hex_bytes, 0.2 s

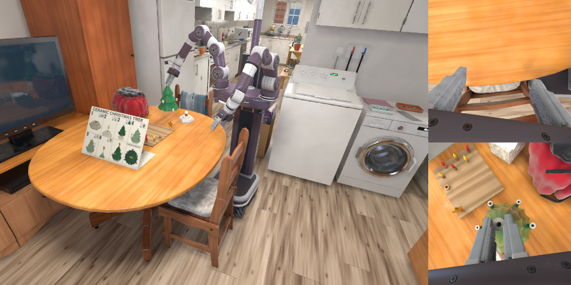R -333 513 1780, -41 83 -38, -67 1 74, 17. L 59 584 1211, -40 90 20, 60 9 79, 94. Base. Camera 822, 3 50 87, 100 -6 0

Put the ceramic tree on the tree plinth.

6958D86EA80E7DD7E2E9B800800800800800800000800800800
